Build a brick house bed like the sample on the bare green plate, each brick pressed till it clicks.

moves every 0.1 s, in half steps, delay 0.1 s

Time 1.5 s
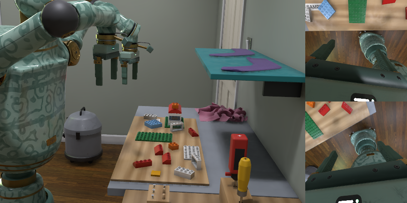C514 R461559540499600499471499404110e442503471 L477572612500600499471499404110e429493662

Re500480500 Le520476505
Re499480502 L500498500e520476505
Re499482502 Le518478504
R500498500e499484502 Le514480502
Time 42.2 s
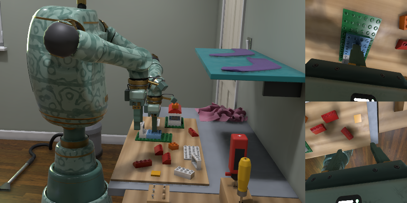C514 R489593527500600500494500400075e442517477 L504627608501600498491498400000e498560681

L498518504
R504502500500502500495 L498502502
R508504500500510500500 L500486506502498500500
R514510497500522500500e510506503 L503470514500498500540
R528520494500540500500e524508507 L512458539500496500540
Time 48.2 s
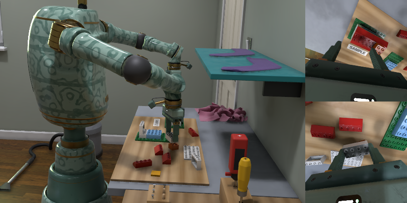C514 R521622577500600500469500595063e489543516 L528600675500600500519500402078e483537731

R484498597502534500500
R486500593502534500500
R487504585500530498500
R488510563500522498500
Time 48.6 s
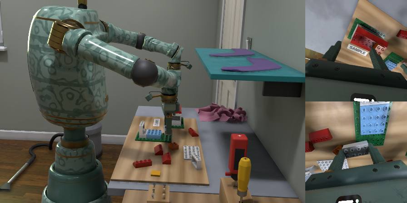C514 R517622599500600500496500600063e495547532 L528600675500600500519500402078e483537731

R492512539502514500500
R497508516
hold
hold
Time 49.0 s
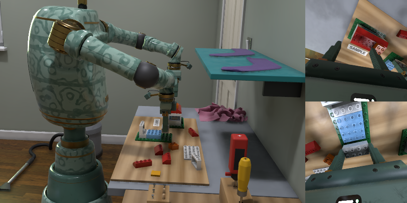C514 R516624608500600500507500600063e495551541 L528600675500600500519500402078e483537731

hold
R500504500498502500500
R500510498
R498516498
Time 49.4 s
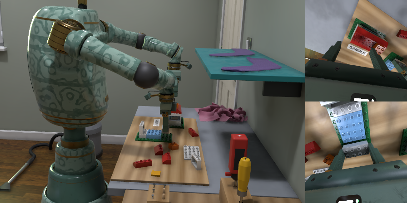C514 R516624608500600500508500600063e495551541 L528600675500600500519500402078e483537731

R498520500
R500522500
R500520500
R498514500
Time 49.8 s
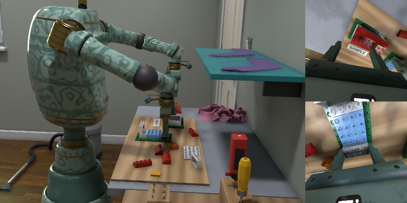C514 R516629608500600500508500600063e494553542 L528600675500600500519500402078e483537731

R496508500
R496504500
R494504498
hold
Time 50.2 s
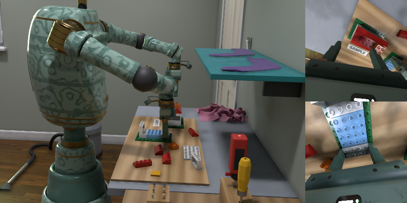C514 R515631608500600499508501600063e494554542 L528600675500600500519500402078e483537731

R496502496
hold
R498502500
R498502502
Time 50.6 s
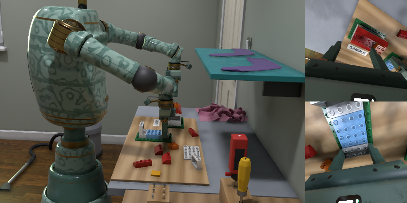C514 R515631608500600500508500600063e494555542 L528600675500600500519500402078e483537731

R498502504
R498502502
R500502500
R500506498
R500510498
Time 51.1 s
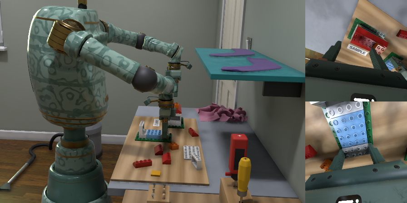C514 R515631608500600499508501600063e494554542 L528600675500600500519500402078e483537731

R500514498
R500518498
R500522498
R500522496
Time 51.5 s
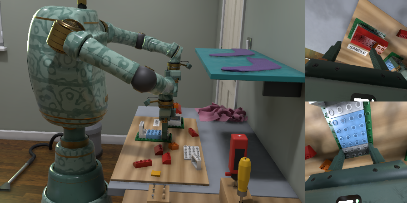C514 R515632608500600500508500600063e494555542 L528600675500600500519500402078e483537731

R498520496
hold
hold
R498510498
R498502500500500502511
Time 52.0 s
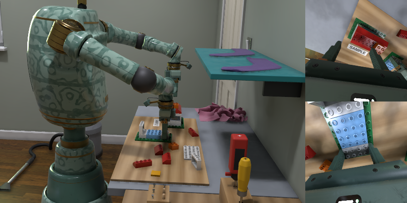C514 R515632608500600500508500600063e494555542 L528600675500600500519500402078e483537731

hold
R498500500
hold
R500496500
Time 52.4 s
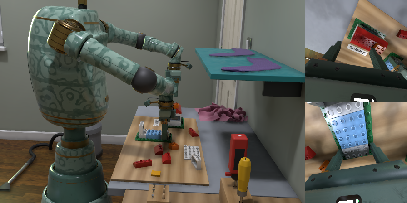C514 R515632608499600500508500600074e494555542 L528600675500600500519500402078e483537731

R500486498
R502472496
R507460478500498500500
R515454455500494500497
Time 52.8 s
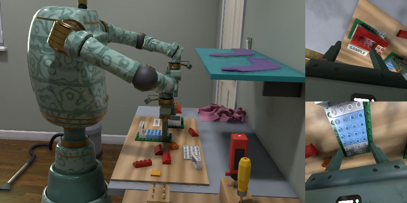C514 R515628607499600500508500600074e494554541 L528600675500600500519500402078e483537731

R526466430500492500500
R531484414500490500500
R534492406500488500500
R534494406498488500500
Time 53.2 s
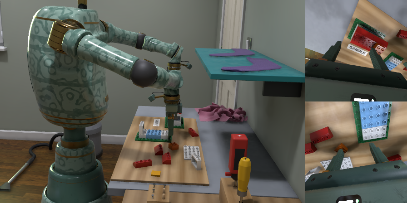C514 R521622594500600500502500600071e494547529 L528600675500600500519500402078e483537731

R534494406498488500500
R534494406500488500500
R534494406500488500500
R534494406500490500500
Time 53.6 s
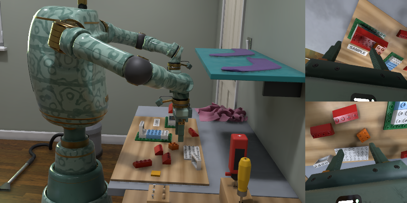C514 R528621573500600500493500600071e489543516 L528600675500600500519500402078e483537731

R534494406500490500500
R533494408498488498500
R531494412498488498500
R529494420500490500500
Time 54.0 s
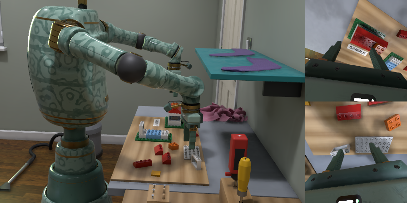C514 R537620550500600500483500599071e485539507 L528600675500600500519500402078e483537731

R523496441500494500500
R514498465500496498500
R505498484
R500498496498500500500
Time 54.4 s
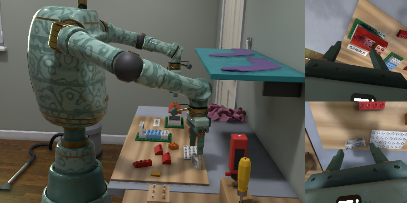C514 R541619539500600500478500598071e483538504 L528600675500600500519500402078e483537731

hold
hold
R500512500
R500524500
